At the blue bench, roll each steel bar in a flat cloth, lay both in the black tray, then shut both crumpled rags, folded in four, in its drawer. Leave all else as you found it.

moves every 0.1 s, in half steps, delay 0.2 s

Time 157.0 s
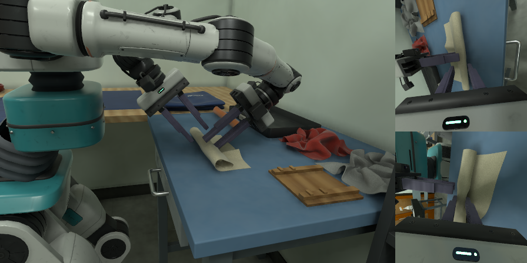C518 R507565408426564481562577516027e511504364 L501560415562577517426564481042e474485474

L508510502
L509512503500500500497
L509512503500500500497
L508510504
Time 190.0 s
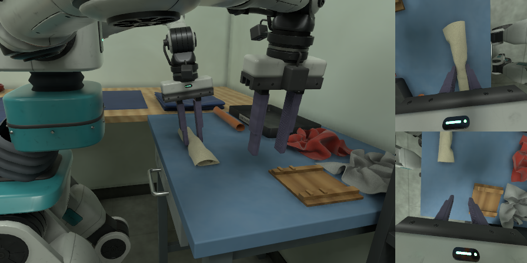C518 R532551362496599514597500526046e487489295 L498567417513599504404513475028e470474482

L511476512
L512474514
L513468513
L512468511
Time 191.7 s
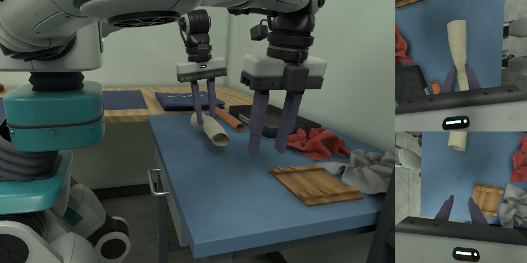C518 R533551363496599514597500526046e487489295 L509555431514599503404515475028e466471494

L546482561502500496500e487500528
L546486561e489506527
L545488556e492506520
L546492554501500497500e494506516
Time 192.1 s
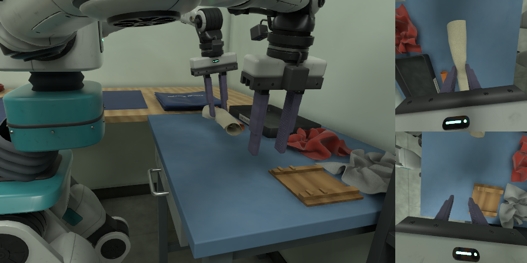C518 R533551363496599514597500526046e487489295 L519552444516599504405516475028e463472500

L545494549502500496500e498510511
L547496548e501510504
L550498546501500497500e503510501
L553498546e506512498
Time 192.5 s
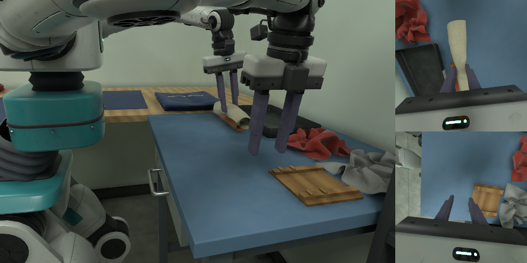C518 R533551363496599514597500526046e487489295 L531552457517598505405518475028e463474502

L553500546502500496500
L555500545
L555502545502500496500
L553500544
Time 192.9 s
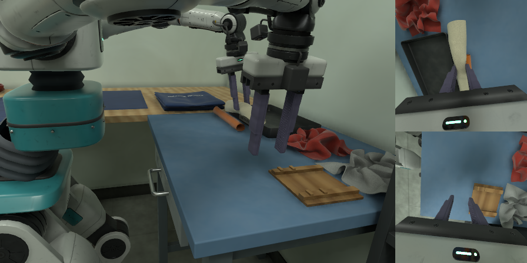C518 R533551363496599514597500526046e487489295 L541553466519598505405519475028e465478501

L548500540501500497500
L547500538502500496500
L542500534502500496500
L537498530
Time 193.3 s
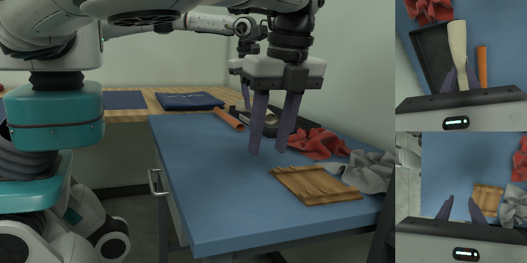C518 R533551363496599514597500526046e487489295 L552554475520598506405521475028e468482497

L530498523
L523498516501500497500
L513496508
L505496504
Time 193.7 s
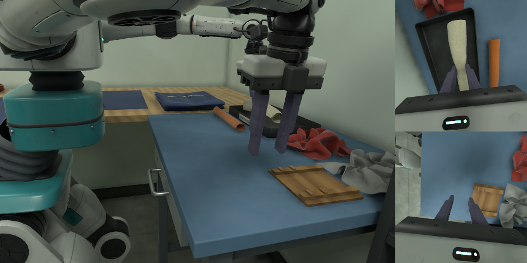C518 R533551363496599514597500526046e487489295 L559554480522597506406522475028e471486492

hold
hold
hold
hold
L498500501
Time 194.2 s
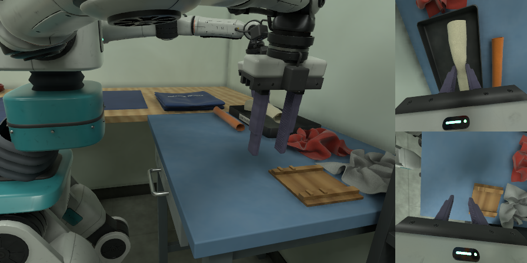C518 R533551363496599514597500526046e487489295 L560554481522597506406523475028e471486491

L497506502
L497514502499498503500
L497514502
L497516499
L497516502
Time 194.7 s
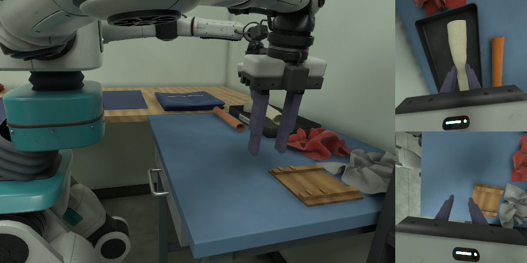C518 R533551363496599514597500526046e487489295 L559557481521598506406522474028e471488491

L497516502
L498512501498500501500
L497510499499500503500
L493508497499500503500
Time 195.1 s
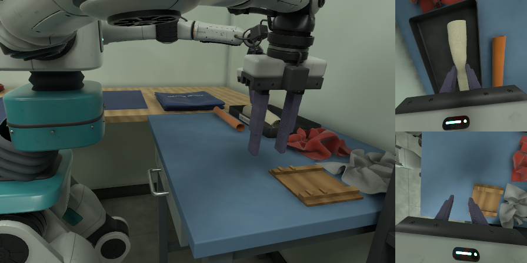C518 R533551363496599514597500526046e487489295 L559561481521598506406521474028e471490492

L491510497499500503500
L492508498499498503500
L491508497499500506500
L491504497
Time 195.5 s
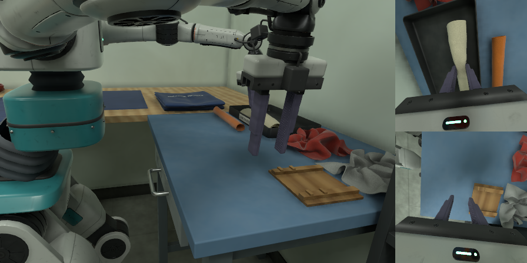C518 R533551363496599514597500526046e487489295 L557564481518598505405519474028e471492491

L491504497499500503500
L492504498
hold
hold
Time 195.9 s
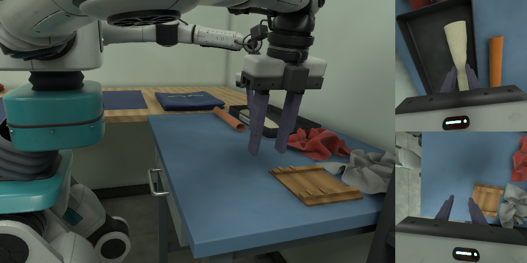C518 R533551363496599514597500526046e487489295 L556566481516599505405517474028e471492491

hold
L500504500498500501510
L500504500498500501512
L500502500
L503500501500500500516
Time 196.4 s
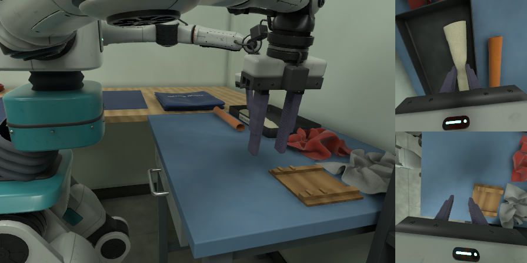C518 R532551362496599514597500526046e487489295 L556566481516599504405516474028e471492491

hold
L502496499
L500488500
L498478501
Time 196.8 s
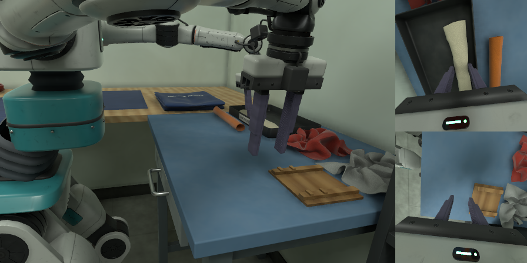C518 R532551362496599514597500526046e487489295 L556566481515599504405516474044e472493490

L496468501
L494462502
L494464502
L496472501
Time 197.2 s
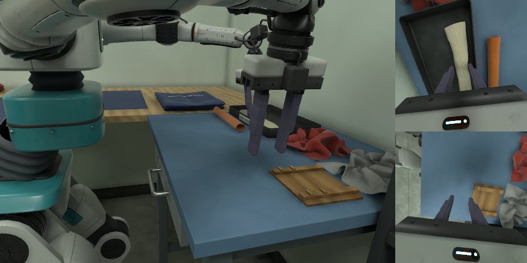C518 R532551363496599514597500526046e487489295 L555561481516599504405516474044e471489492

L497484499
hold
hold
hold
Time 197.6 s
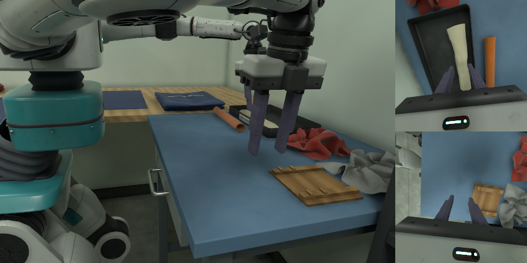C518 R532551362496599514597500526046e487489295 L554556481516599504405516474044e470487493

L481498503
L461496507502500499500
L447494514502500496500
L438494513501502497500
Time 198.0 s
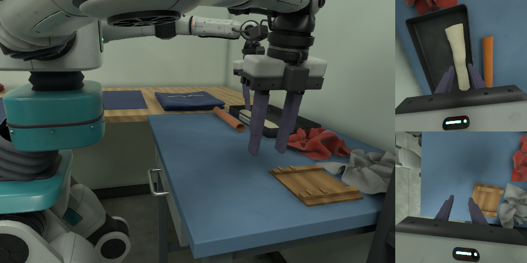C518 R533551362496599514597500526046e487489295 L550555482516599505405517474044e467484499

L439494510499502498500e455472559
L445496508499500498500
L453504505
L459512504500500500500
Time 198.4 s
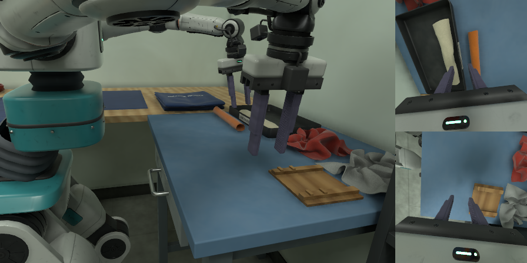C518 R532551362496599514597500526046e487489295 L538554484519598505405520475044e458479513

L463520503
L468522502500500500500
L472522502500500500500
L479518502
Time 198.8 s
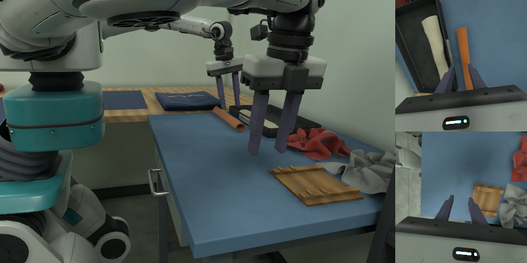C518 R532551363496599514597500526046e487489295 L530558485520598505405520475044e453479518

L488510501500500500500
L496504501
hold
hold
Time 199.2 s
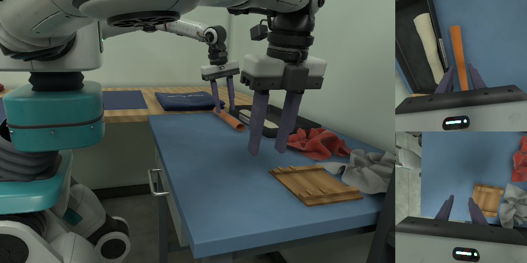C518 R532551362496599514597500526046e487489295 L527560485520598505406521475044e451479520

L503510501
L506520501
L506526501
L507526503
L506524501499498498500
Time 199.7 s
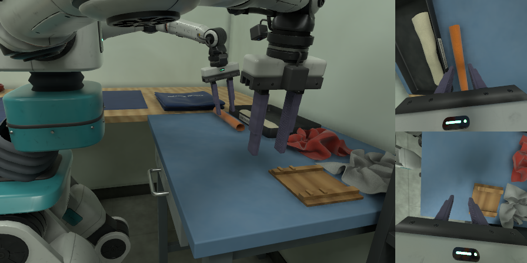C518 R532551363496599514597500526046e488489295 L527563485520598505405521475044e452481520

L503520501
L503510501
L501504502
hold
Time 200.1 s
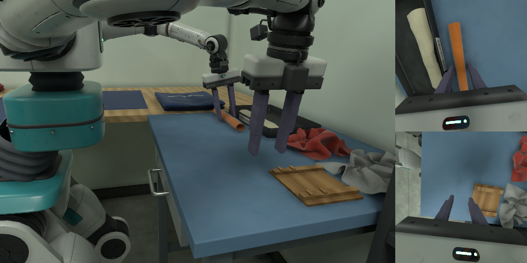C518 R532551363496599514597500526046e488489295 L528568485520598505406521474044e453483520

hold
L500500500500500500497
L500500500500500500497
L500500500500500500495
hold
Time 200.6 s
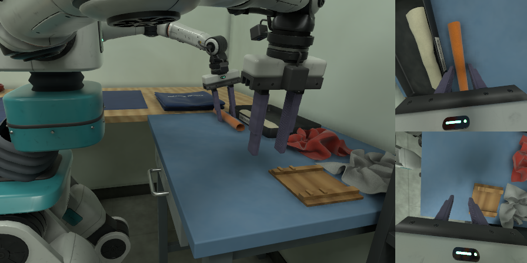C518 R532551363496599514597500526046e488489295 L529568486521598505406521474043e453483520

L499500498500500500494
hold
L500500500
L500500500500500500467
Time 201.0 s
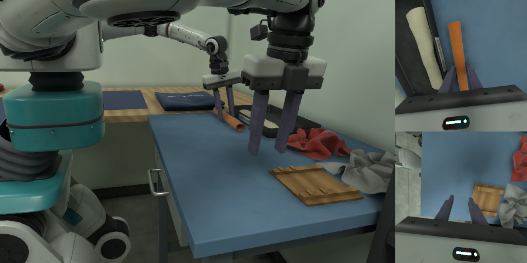C518 R532551363496599514597500526046e488489295 L528568485521598505406521474033e453483520

hold
hold
hold
L500492500
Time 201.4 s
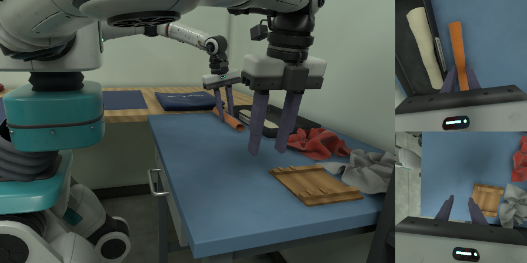C518 R532551363496599514597500526046e488489295 L529568485521598505406522474028e453483520

L500484500
L503474501500500500500
L504468499
L503462498
L503462498
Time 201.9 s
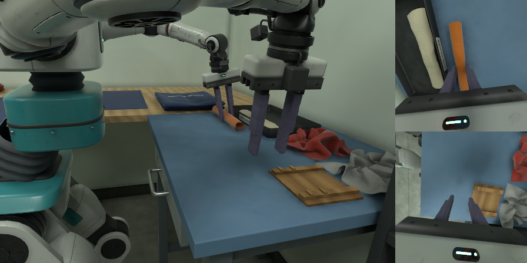C518 R533551363496599514597500526046e487489295 L529565486520598505406521474028e452482520

L504466499
L504472499
L512476497501500497500
L519478497
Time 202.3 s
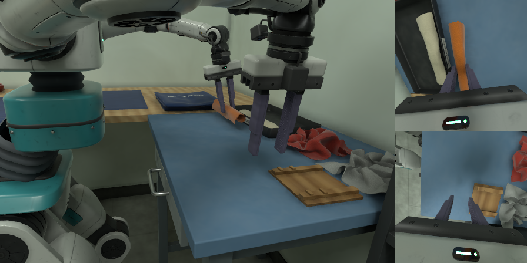C518 R533551363496599514597500526046e488489295 L529559485520598505406521474028e452479519

L531480496502500496500
L541480496503500493500
L545482496503500493500
L545484496501500494500
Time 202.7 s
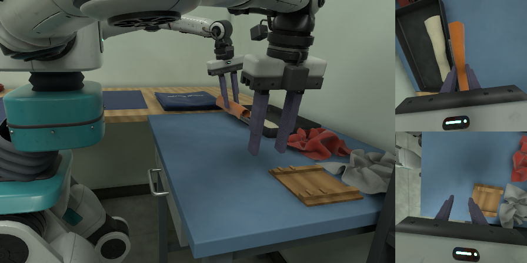C518 R533551363496599514597500526046e488489295 L535555485522597506406523474028e455479516

L537486494501500494500e518496476
L528488495501500494500e512494482
L516490499e506496491
hold
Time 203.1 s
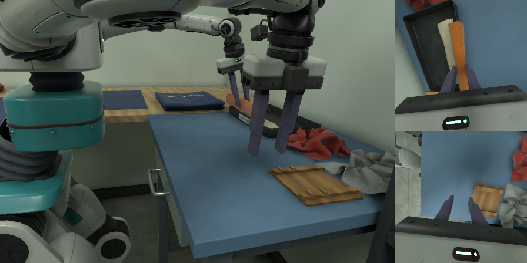C518 R533551363496599514597500526046e488489295 L544552484526596507407527474028e459479511

hold
hold
L514496500501500497500
L531498503501500494500
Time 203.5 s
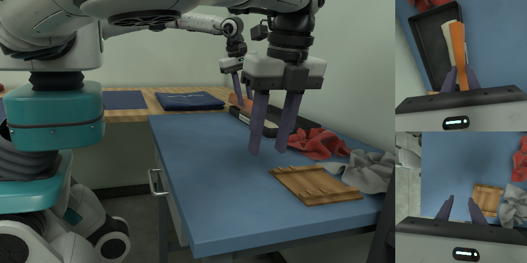C518 R533551363496599514597500526046e488489295 L545552483527596507407527475028e459479510

L543500503503500493500
L550500503502500492500
L559498501503500491500
L563500504503500491500
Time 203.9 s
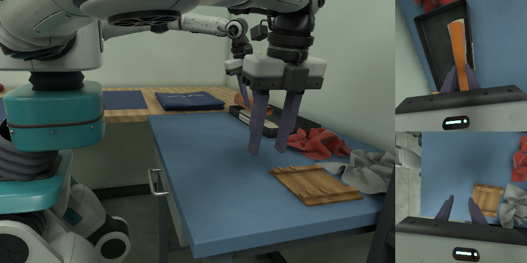C518 R533551363496599514597500526046e487489295 L555553484532594508409533475028e463481506

L560502503503500491500
L558502504502500489500
L553500503503500491500
L544502504503500493500
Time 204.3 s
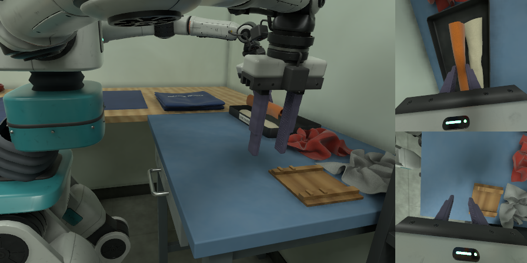C518 R533551363496599514597500526046e488489295 L567554485537592510411538475028e469486496

L532502500501500494500
L520504501
L510508501501500497500
L503514501
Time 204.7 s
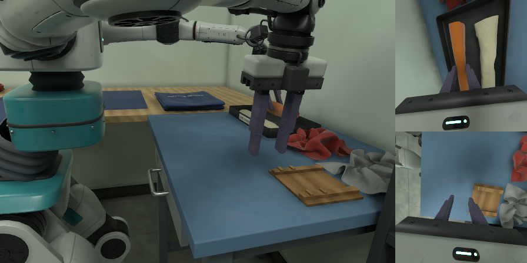C518 R533551363496599514597500526046e488489295 L574555485540591510412542476028e473491487

L501516502
L498518501
L499518498
L500514500
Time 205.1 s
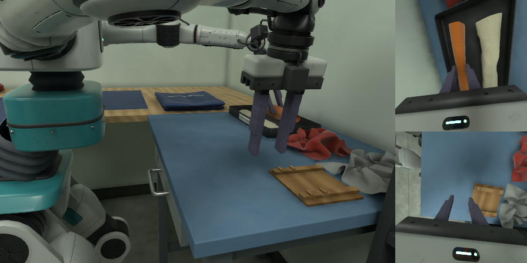C518 R533551363496599514597500526046e488489295 L575560485541591510413542476028e473493487

L500504500
hold
hold
hold
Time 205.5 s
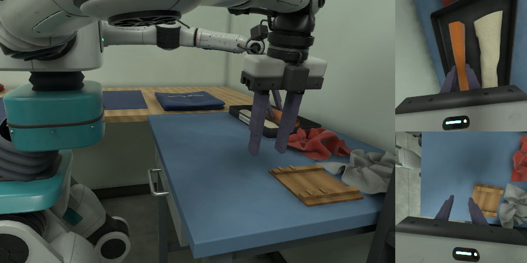C518 R533551363496599514597500526046e487489295 L575562486541591510413542476028e473495487

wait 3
L500494500
hold
L499494498
hold
hold
L497498499
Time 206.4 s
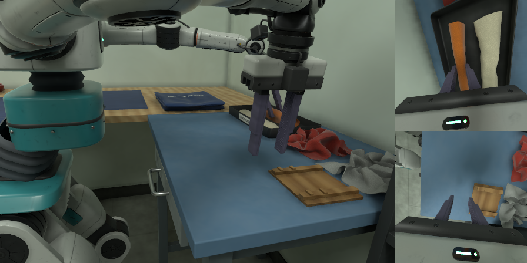C518 R533551363496599514597500526046e487489295 L575562485541591510413542476028e473495487

L494500499501500502500
L491504497499500503500
L489506495498500504500
L488506496498500504500
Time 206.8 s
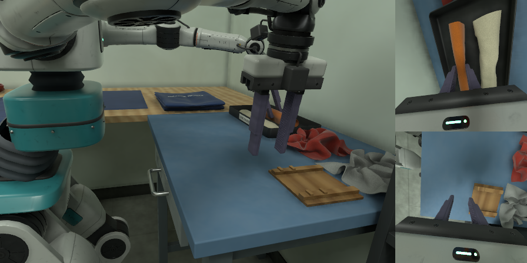C518 R533551363496599514597500526046e487489295 L574563485540591510412541476028e473495487

L488504496499500503500
L489506498499500503500
L491504497501500504500
L491504497
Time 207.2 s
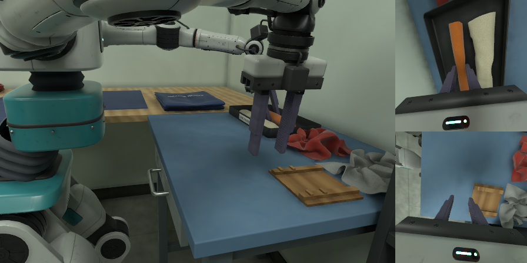C518 R533551363496599514597500526046e487489295 L571565485537592509411538476028e472495489

L493502497499500503500
hold
L499496498
hold
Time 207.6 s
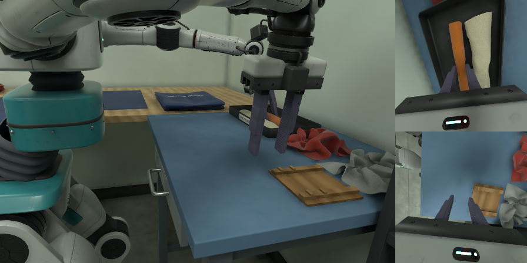C518 R533551363496599514597500526046e487489295 L570566485534593509410536475028e473496488

hold
L497498499
L496500498
L497498499498500501500
